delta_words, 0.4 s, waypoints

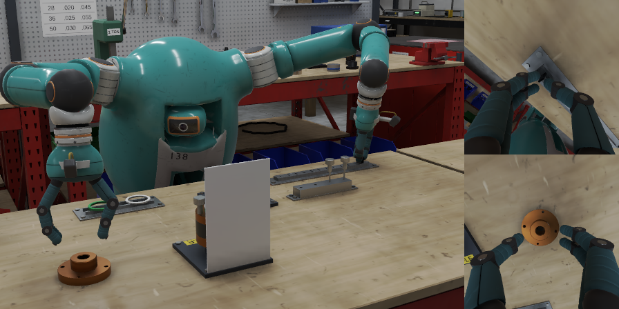R -261 383 963, 2 99 -15, -98 -1 -20, 58, tips 0 -38 145, 12 37 146, -12 37 146. L 332 427 1588, -6 96 27, -33 24 -91, 6, tips 0 12 145, 12 -11 147, -12 -11 146. Base. Camera 1320, 0 26 97, 100 2 0

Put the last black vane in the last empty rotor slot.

R right 0 open 1t500500500i500499500m500500500 L right 0 close 6t500496500i500504500m500504500
